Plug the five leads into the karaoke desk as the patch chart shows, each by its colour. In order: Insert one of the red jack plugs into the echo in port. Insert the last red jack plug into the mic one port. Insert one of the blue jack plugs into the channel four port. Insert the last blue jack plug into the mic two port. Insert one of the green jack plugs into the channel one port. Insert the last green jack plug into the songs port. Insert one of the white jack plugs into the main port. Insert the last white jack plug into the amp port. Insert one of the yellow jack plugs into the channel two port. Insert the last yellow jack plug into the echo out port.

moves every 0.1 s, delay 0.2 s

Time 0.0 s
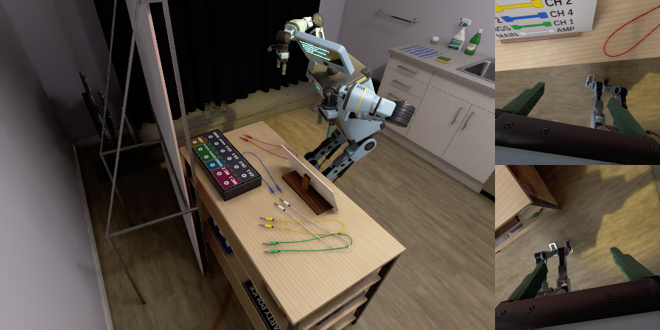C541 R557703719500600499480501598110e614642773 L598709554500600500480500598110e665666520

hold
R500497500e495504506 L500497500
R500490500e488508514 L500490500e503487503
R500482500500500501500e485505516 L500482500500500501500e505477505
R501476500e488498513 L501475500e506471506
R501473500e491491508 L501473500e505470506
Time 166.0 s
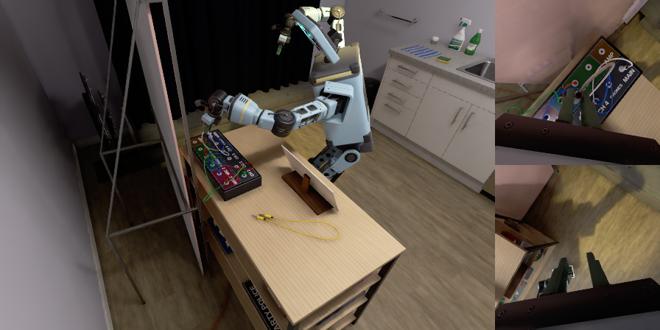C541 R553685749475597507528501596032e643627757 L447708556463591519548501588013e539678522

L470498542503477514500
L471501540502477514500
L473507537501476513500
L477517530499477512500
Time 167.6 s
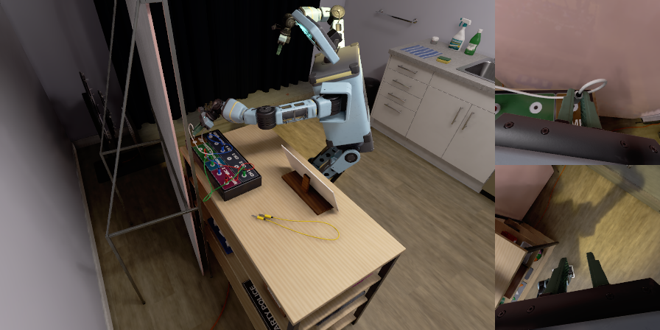C541 R553685749475597507528501596032e644627757 L422737590427564476469500595013e523692557

L501503501
L501506501
L501508502
L500508501
L500508500
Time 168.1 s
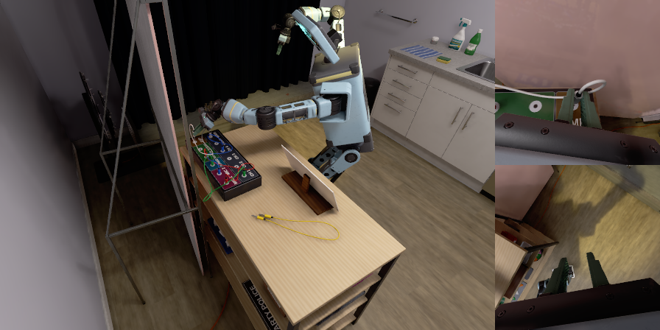C541 R553685749475597507528501596032e644628757 L423739590427564476469500595013e524693557

L500508500
L501506500
L501506501
hold
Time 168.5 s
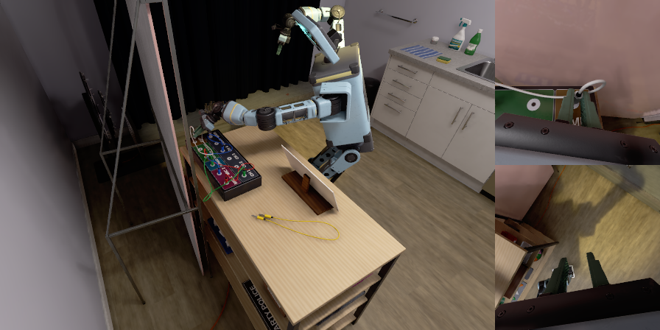C541 R553685749475597507528501596032e644628757 L423742591427564475468500595013e524695558

hold
L500506500
L499506499
L499505499
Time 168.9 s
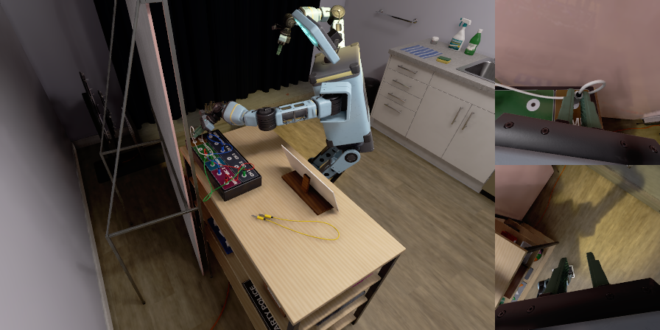C541 R553685749475597507527501596032e643627757 L423742591426563475468500595013e524695558

hold
L501498500
L502499501
hold
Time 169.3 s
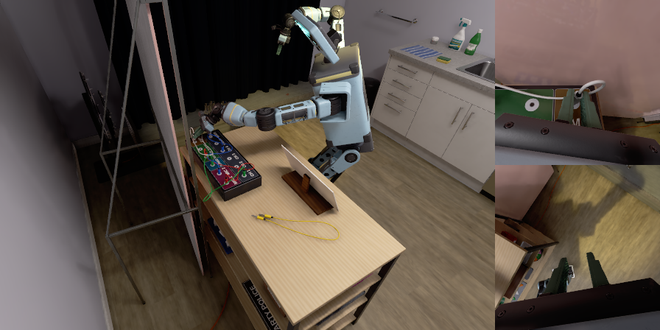C541 R553685749475597507528501596032e644628757 L422743590427564476469500595013e524696558

hold
hold
L502503501
L502505501
L502508501
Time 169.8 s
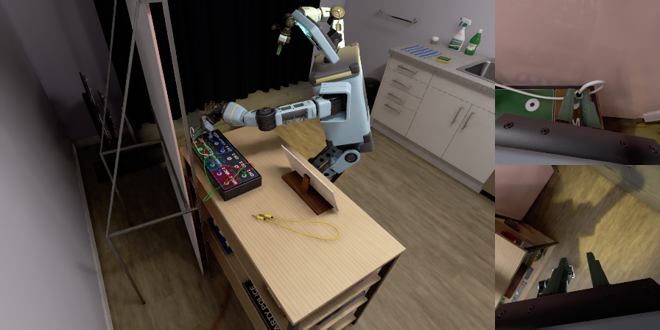C541 R553685749475597507528501596032e644628757 L422743590427564476468500595013e524695558

L502509501
L502511501
L502513501
L502515501
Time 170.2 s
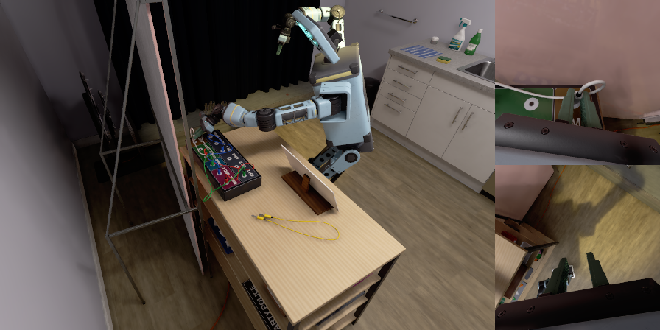C541 R553685749475597507528501596032e644627757 L422744590426563475468500595013e524696558

L502519501
L502522501
L502526501
L502528501
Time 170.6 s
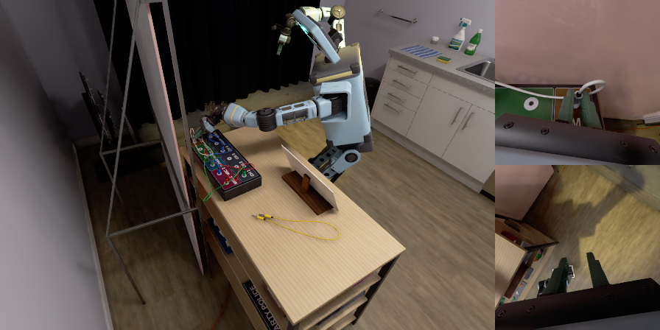C541 R554685749475597506527501596032e643627757 L422745590426562475468500595013e524697559

L502525501
L503515501
hold
hold
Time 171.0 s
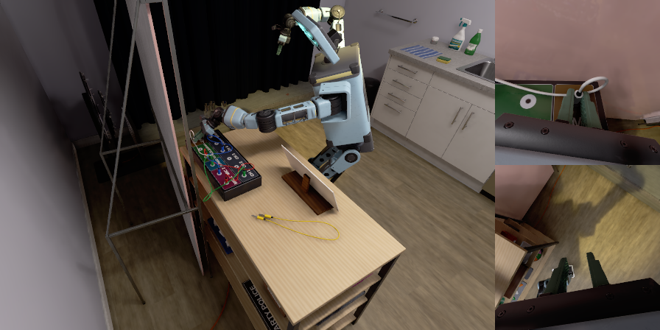C541 R553685749475597506527501596032e643628757 L422749590426563475468500595013e524699559

L503513502
L503512502
L503508502
L503503502
L503501502
L503499502e499495500
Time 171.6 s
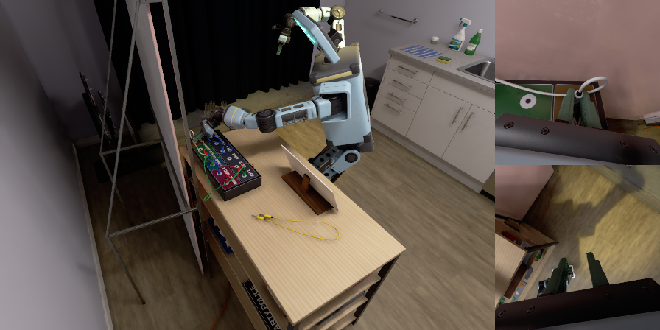C541 R553685749475597507528501596032e643628757 L422749590426562475468499595013e524699559

hold
hold
hold
L501499500500500500500
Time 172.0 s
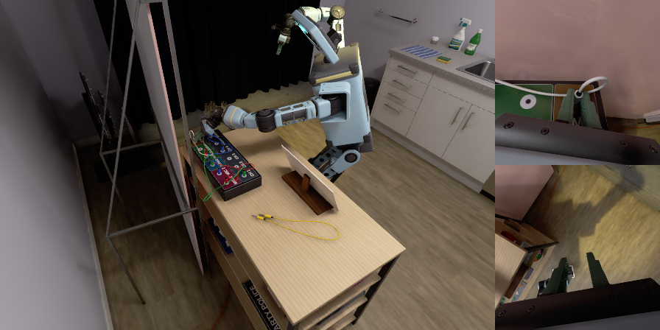C541 R553685749475597507528501596032e644628757 L422749590427563475468500595013e524698559

hold
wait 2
L500500500
hold
hold
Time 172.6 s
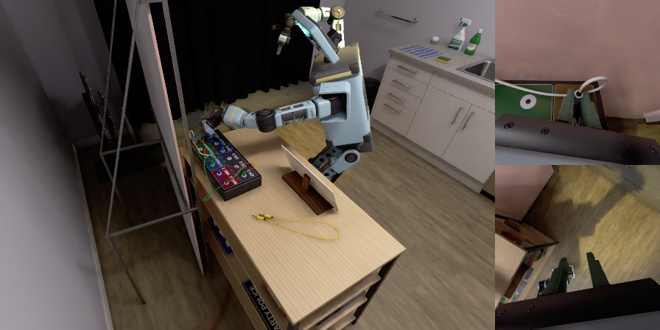C541 R553684749475597507528501596032e644628757 L422749590427563476468500595013e524698559

hold
L500500500500500500520
hold
hold
hold
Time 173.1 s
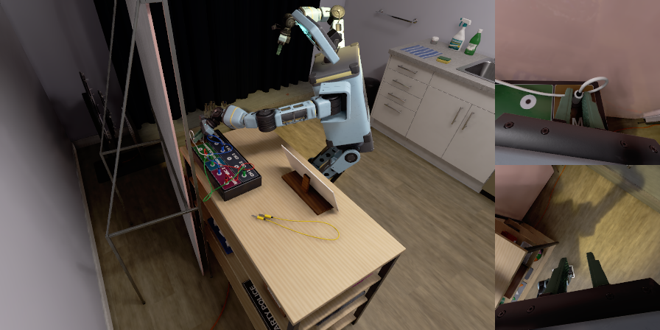C541 R553685749475597507527501596032e644628757 L422749590427564476468499595025e524698560

L501500500
L506495502
L510488504500500499500
L513479505500500498500
L515471505501500495500
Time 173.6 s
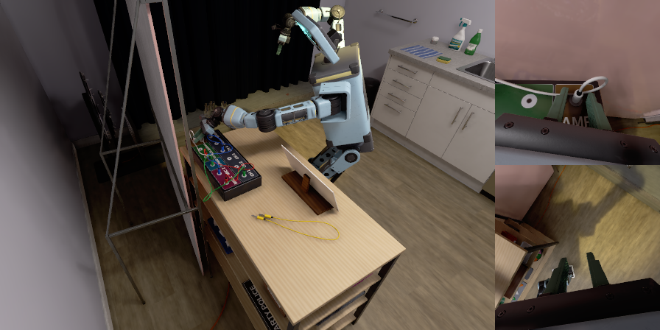C541 R553685749475597507528501596032e644628757 L423748590427564476468500595033e524698558

L514464504503498491500
L513462502505496486500
L512465501507493482500
L514468499509490480500e495475517
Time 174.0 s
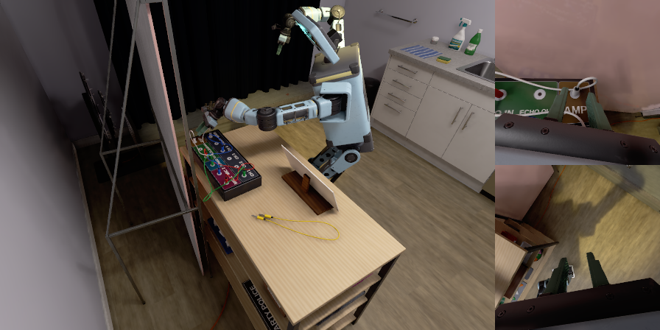C541 R553685749475597507528501596032e644628757 L429736592432569476467500595033e524691554

L518473496509486481500
L523477492509482484500
L531482488507479489500
L538485485506477492500
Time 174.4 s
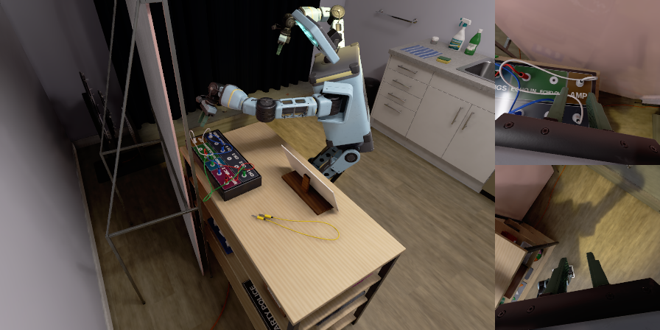C541 R553685749475597507528501596032e644627757 L436722592457588479455500589033e522682559

L543489483506476494500
L545492483506476494500e510499466
L546494484509477492500e512500465
L545494485512479491500e515499463
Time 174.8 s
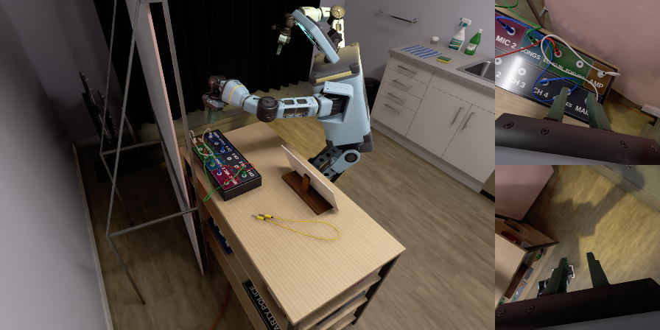C541 R553685749475597506527501596032e643627757 L452715586477595478428499570033e524679552

L541495487513482492500e517498463
L535496489512485494500e517500467
L525498493509489496500
L516499496506493497500
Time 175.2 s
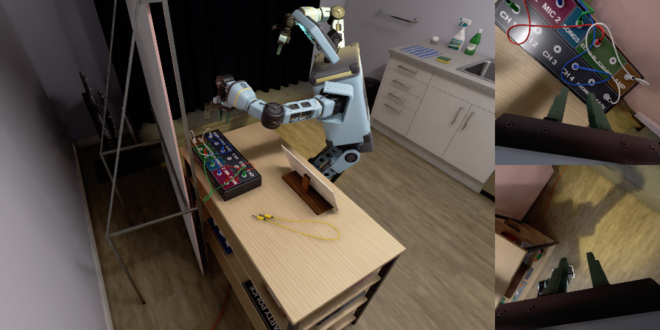C541 R553685749475597506527501596032e644628757 L470712579494599488411500545033e530678536

L508501498503497498500
hold
hold
hold
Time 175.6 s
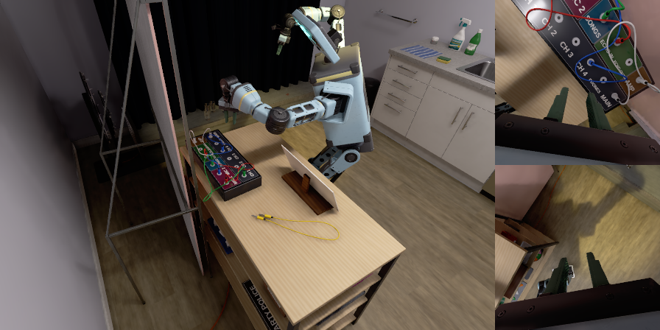C541 R553685749475597506528501596032e643627757 L478711577499600497406500535033e534679529

hold
hold
L499501500
hold
L500501500
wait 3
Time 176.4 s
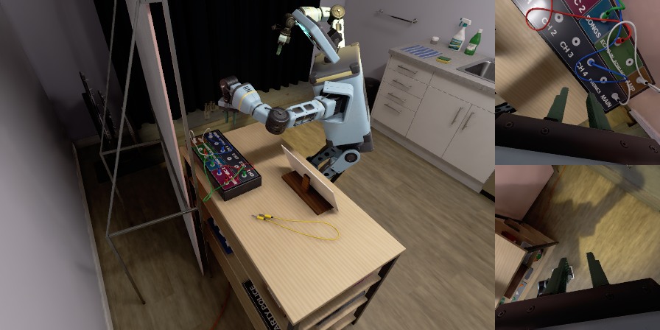C541 R553685749475597507528501596032e644627757 L478711577499600497406500535033e534680529

B497503500
B491508500
L501500499 B485514500
B480519501
B476524501
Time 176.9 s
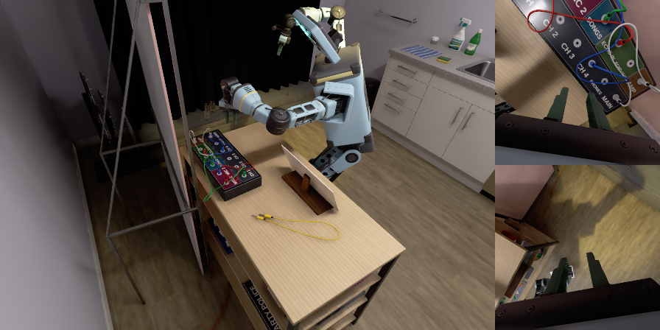C541 R554685747475597506528501596032e645627755 L479712575499600497406500535033e535680527

B472528501
B468531501
B465533501
B464535501
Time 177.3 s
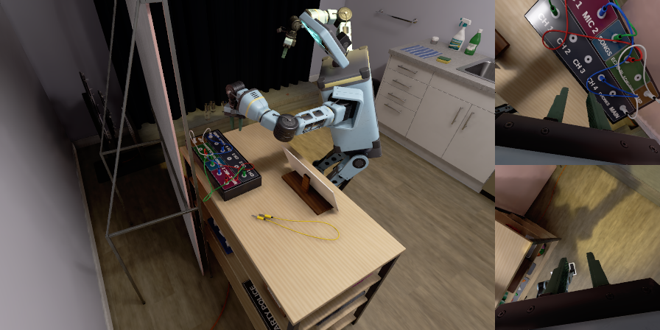C541 R562685733475597506527501596032e651627743 L487712561499600497406500535033e542680514

B463536501
B462536501
B463536501
B465534501
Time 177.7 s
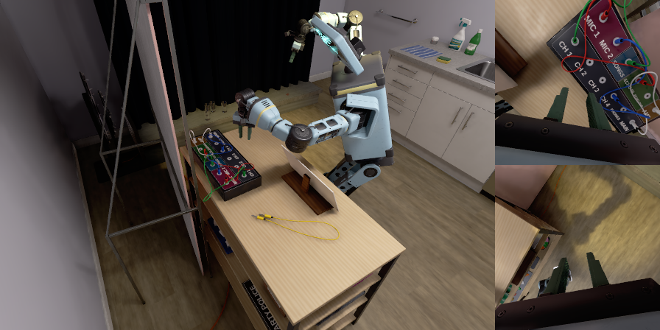C541 R572685713475597506527501596032e662627724 L499712541499600497406500534033e553680495

B468532501
B471528501
B475524501
B480519500
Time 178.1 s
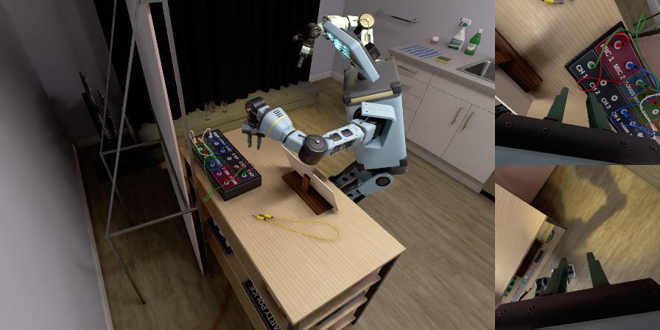C541 R583684695475597506527500596032e672627705 L509711522499600497406500534033e564680476

B485514500
B490510500
hold
hold
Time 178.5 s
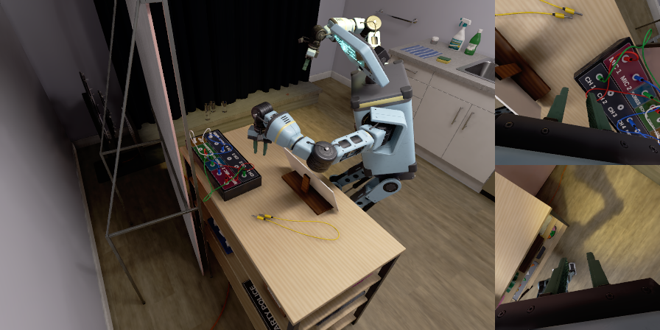C541 R588684685475597506527500596032e678627694 L515711512499600498406500534033e571680465

hold
hold
hold
hold
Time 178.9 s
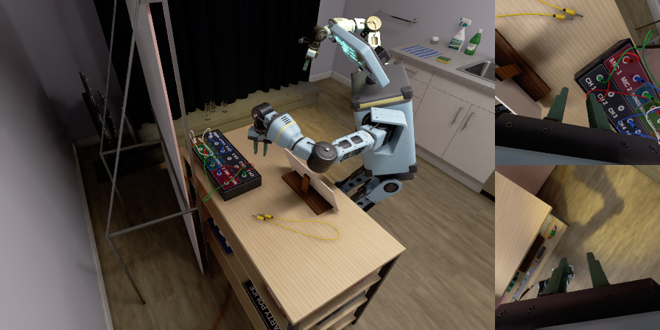C541 R588685685475597506527501596032e679627693 L515712512499600497406500534033e572680464

hold
hold
L500501500501498500500
L501502498503495499500
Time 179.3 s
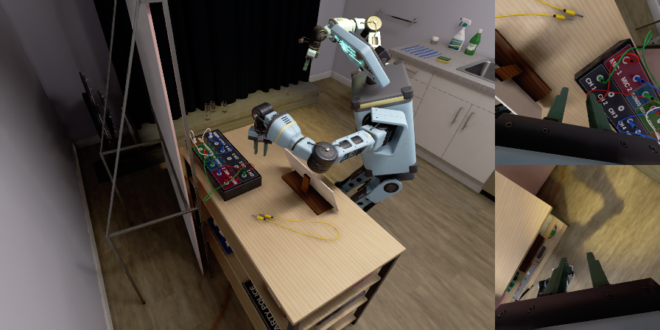C541 R588685685475597506527501596032e679627693 L515712512499600497406500534033e572680464

L502504495506490498500
L503507493509485498500
L504511489511482498500
L505515484512480499500
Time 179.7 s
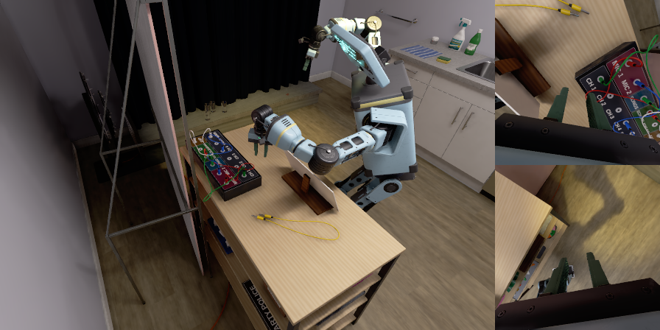C541 R588685685475597506527501596032e679627693 L516713510501600504403500523033e573681462

L506518480513479500500
L507521477514479501500
L507523474514479502500
L507525472513479503500
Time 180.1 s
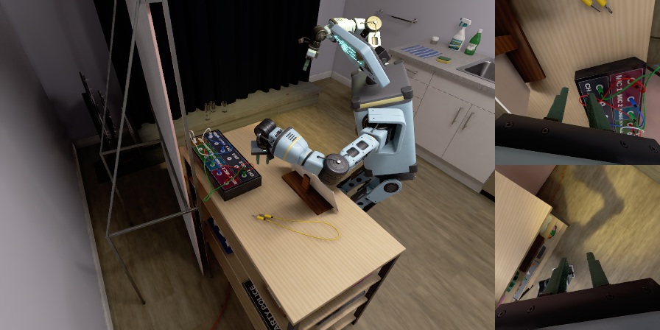C541 R588685685475597506527501596032e679627693 L518720503498598522400500493033e581685452

L507526470512479504500
L507527468512479505500
L506527468512479506500
L506528468512479507500
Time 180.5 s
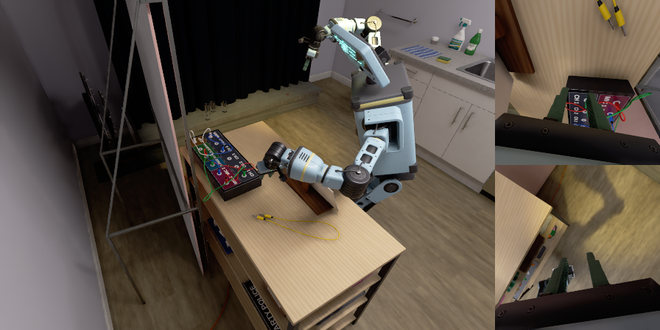C541 R588685685475597506527501596032e679627693 L520731491484591538407499462033e597687439

L505528469511479508500
L505528470510479508500
L504530472509479509500
L503532475508480510500
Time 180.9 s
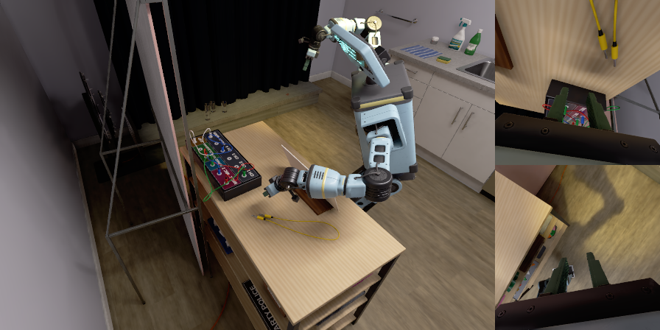C541 R588685684475597506527501596032e679627693 L523743477462581544424500435033e614682430

L502531480506484509500
L501528486504488507500
L500521491502493504500
L500514495501496502500
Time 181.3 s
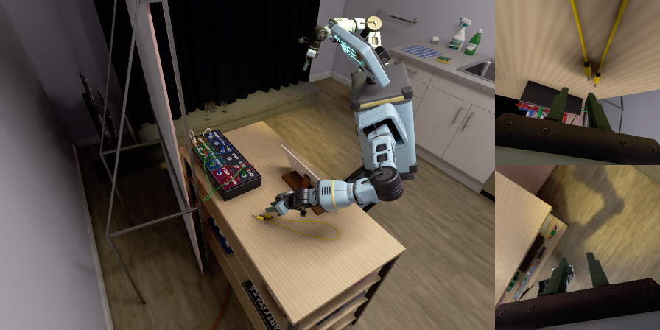C541 R588685685475597506527501596032e679627693 L524757468441571540444500417033e621679428

L500507498
hold
hold
hold
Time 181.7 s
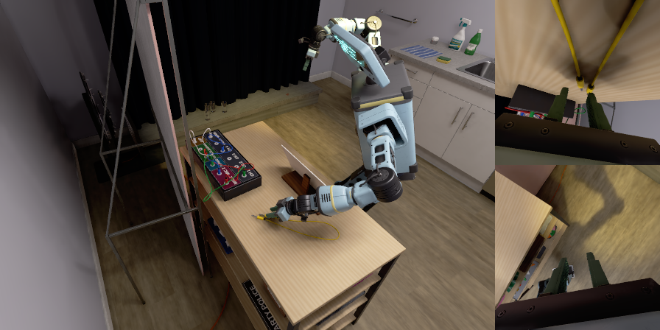C541 R588685685475597506527501596032e679627693 L523762466437568538448500414033e620681428

hold
hold
L500499501
hold
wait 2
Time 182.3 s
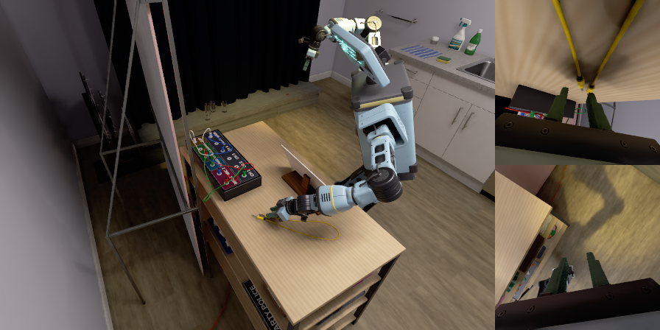C541 R588685685475597506527501596032e679627693 L523762466437568538448500415033e620681428

L499501501500499500497
L498502502500497500497
L498504503500496500500
L497504503500496500500
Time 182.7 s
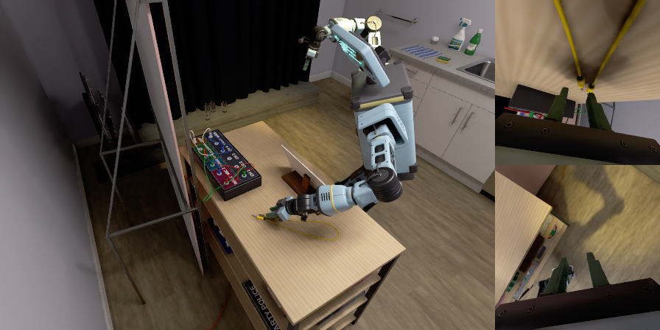C541 R588685685475597506527501596032e679627693 L523762466437568537449500414033e620681428

L498504503501497500500
L499504501
L500505500500499500500
L500505500
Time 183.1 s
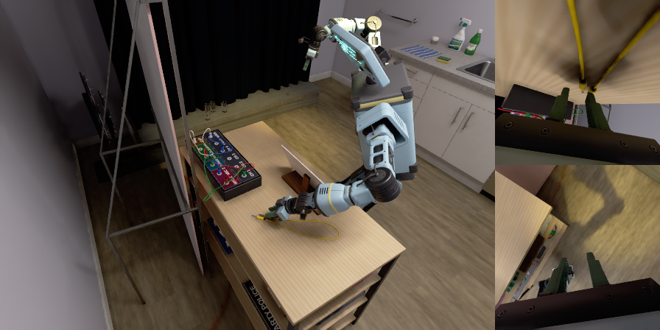C541 R588685685475597506527501596032e679627693 L522764467435568534454500411030e618681429

L500506500
L500506500
L500506500
L500506499
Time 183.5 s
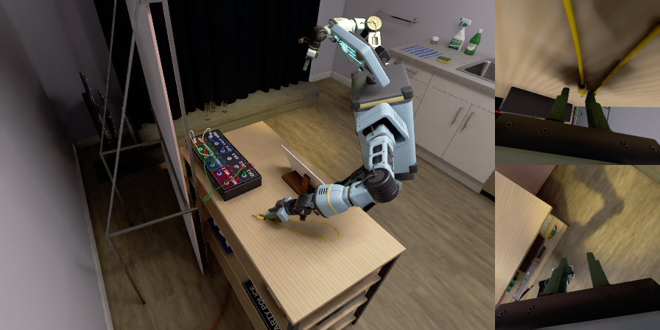C541 R588685685475597506527501596032e679627693 L522767467435568533455500411030e617682429

L501506499
L500506499
L500506500
L500500500
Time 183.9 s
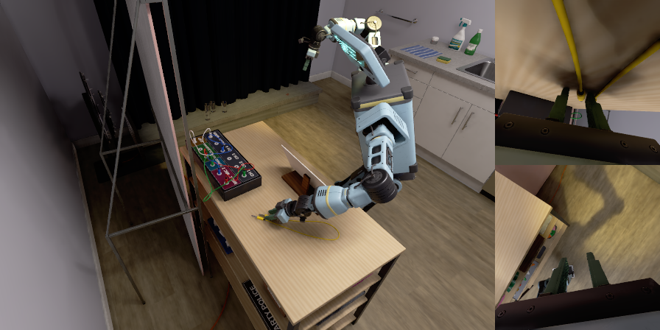C541 R588685685475597506527501596032e679627693 L522769467435568533455500411030e616684429

hold
hold
hold
hold
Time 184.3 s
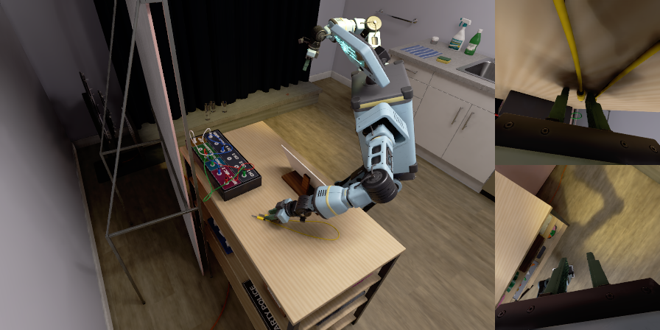C541 R588685684475597506527501596032e679627693 L522769467435568533455500411030e616684429

hold
L498500498500500500470
L498500497
hold
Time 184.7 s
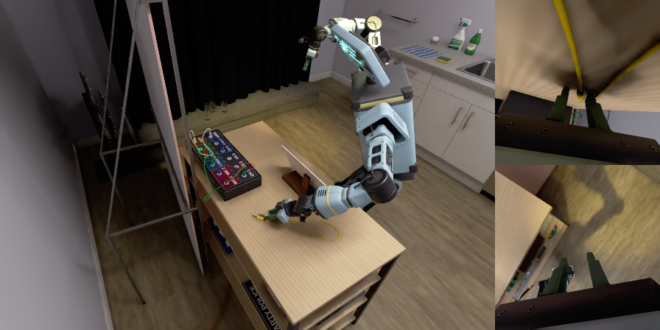C541 R588685685475597506527501596032e679627693 L522769467435568533455500411030e616684429

hold
hold
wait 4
L501501499
hold
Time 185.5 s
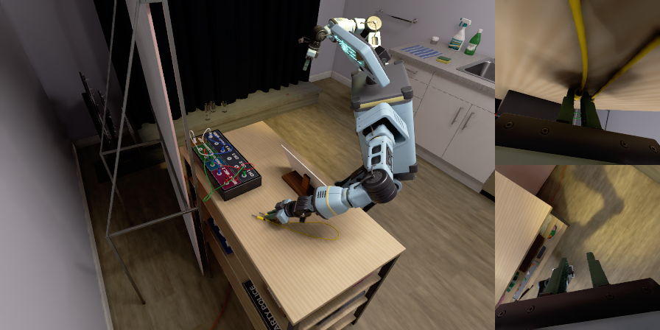C541 R588685685475597506527501596032e679627693 L522769467435568533455500411012e616684429

hold
hold
L500495499
L500487499
L499475501499501500500
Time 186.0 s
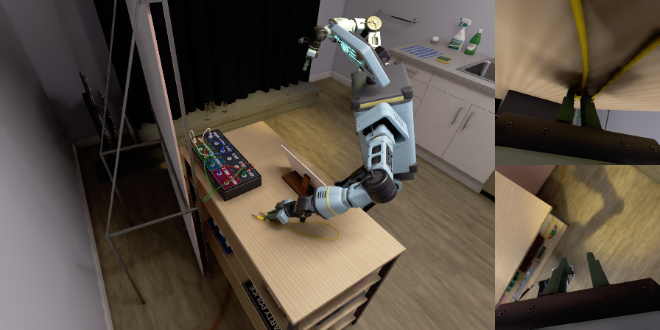C541 R588685685475597506527501596032e679627693 L522769467435568533455500411012e616684429

L499466502499503498500
L499457504497506495500
L498453508496511492500
L496455512493515489500
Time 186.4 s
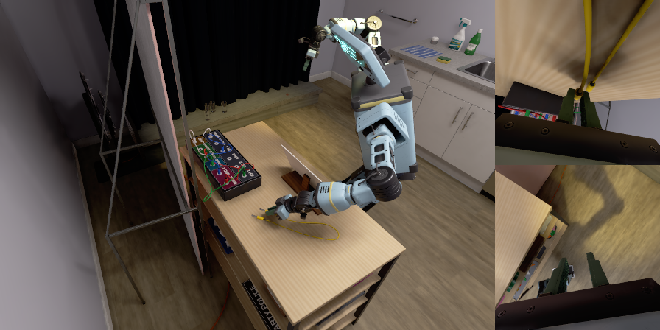C541 R588685685475597506527501596032e679627693 L522759466437570534453500412012e619679428

L494458516491518488500
L493462520489519487500
L492465522488520487500
L490468524487520488500
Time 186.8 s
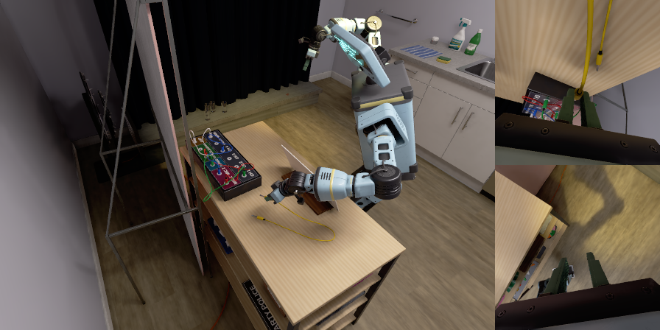C541 R588685685475597506527501596032e679627693 L521739471455581538435499424012e618678429

L489471525486520489500e449520527
L489473526485520490500e447512533
L488474527484520492500e447502538
L487478528483520493500
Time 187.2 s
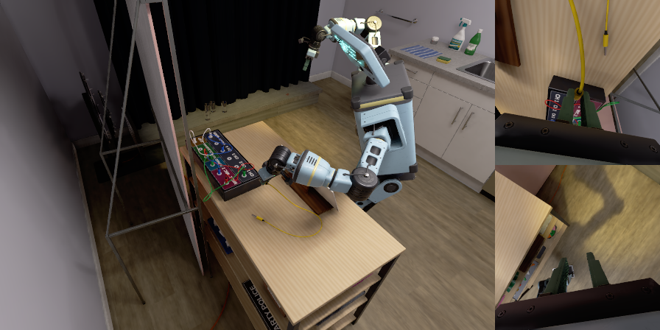C541 R588685684475597506527500596032e679627693 L518725481481593531415500447012e600688437

L485481528483520494500
L484485528483520495500e462485543
L483488529482520497500e469477541
L482491531482520499500e473474541
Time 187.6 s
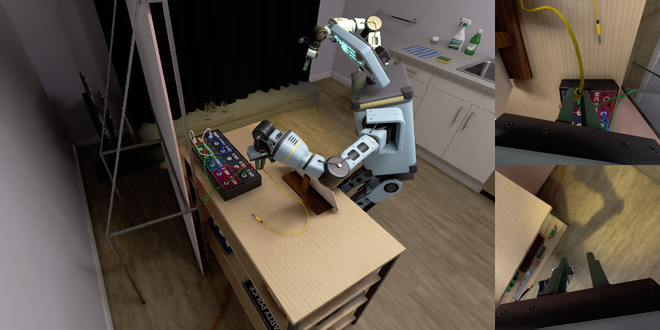C541 R588685685475597506527500596032e679627693 L512715493497599511403500474012e579687454

L481494532482520500500e477474542
L479495532483520501500e481475543
L478495533483520502500e484481545
L477498534483520504500e486489545
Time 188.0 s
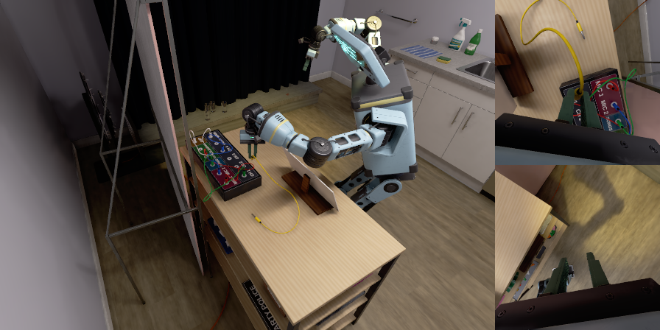C541 R588685685475597506527500596032e679627693 L505710506500599484400500504012e567677473

L477500535483520505500
L477503534484520506500
L479507531485520507500
L482517526486520508500
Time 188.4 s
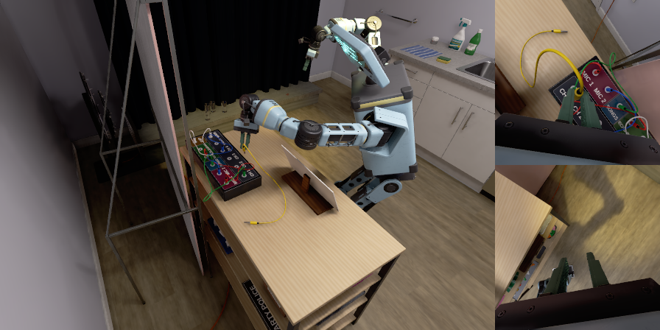C541 R588685685475597506527500596032e679627693 L495709521487591461406500534012e561671492

L485526521488518508500
L489536514491514507500
L494543508493510505500e499519502
L497544503496506503500e500520500
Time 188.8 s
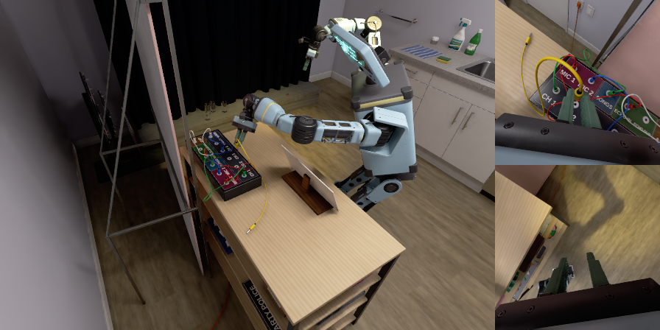C541 R588685685475597506527501596032e679627693 L487716533464579450419500559012e559674503

L499538501499503502500e500521500
L501528500500501500500
L501518500
L500508500
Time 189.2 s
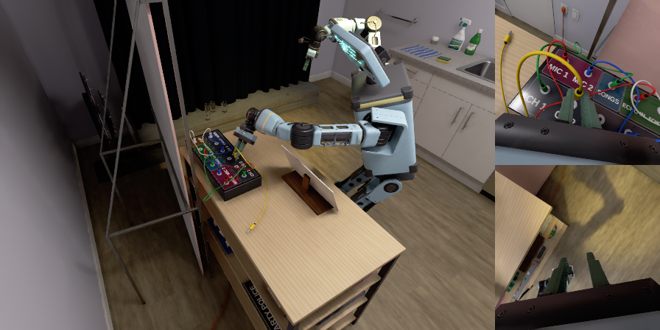C541 R588685685475597506527501596032e679627693 L485734535454573449425500567013e559683504

hold
hold
hold
hold
L501502502
